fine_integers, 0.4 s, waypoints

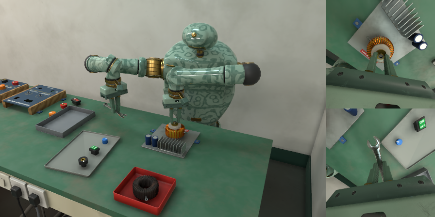R 499 -353 131, 0 0 -100, 77 -63 0, 13. L 473 -85 89, 0 -1 -100, 32 -95 1, 20. Base. Camera 1545 43 694, -88 -15 -45, -17 99 0
49916,-35324,13128,28376,13439,-13,1329,47325,-8527,8933,30851,5131,-95,2015,0,0,0

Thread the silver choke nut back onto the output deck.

49923,-35329,13138,28375,13438,-15,4,47336,-8572,8836,25903,17633,-219,2015,2,0,0
